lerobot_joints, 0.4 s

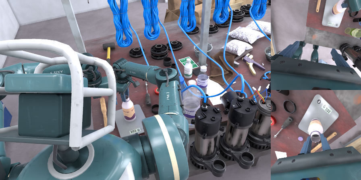R joints 84 22 -98 55 -88 75 -21, 612 -169 187, 5 5 -100, -81 59 -1, 30. L joints 117 3 -107 88 -62 78 -103, 413 -56 357, 0 0 -100, 0 -100 0, 110. Torso joints 488. Camera -281 -129 992, 75 -8 -65, -22 -97 -13
{"right_j1.pos": 84.3, "right_j2.pos": 21.5, "right_j3.pos": -97.6, "right_j4.pos": 54.7, "right_j5.pos": -88.0, "right_j6.pos": 75.0, "right_j7.pos": -20.9, "right_grip.pos": 27, "left_j1.pos": 117.0, "left_j2.pos": 3.4, "left_j3.pos": -106.8, "left_j4.pos": 87.5, "left_j5.pos": -61.7, "left_j6.pos": 77.8, "left_j7.pos": -102.9, "left_grip.pos": 100, "t1.pos": 488.0}

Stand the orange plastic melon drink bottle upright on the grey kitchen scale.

{"right_j1.pos": 84.2, "right_j2.pos": 21.6, "right_j3.pos": -97.4, "right_j4.pos": 54.5, "right_j5.pos": -87.7, "right_j6.pos": 75.0, "right_j7.pos": -21.2, "right_grip.pos": 46, "left_j1.pos": 117.0, "left_j2.pos": 3.4, "left_j3.pos": -106.8, "left_j4.pos": 87.5, "left_j5.pos": -61.7, "left_j6.pos": 77.7, "left_j7.pos": -102.9, "left_grip.pos": 100, "t1.pos": 488.0}
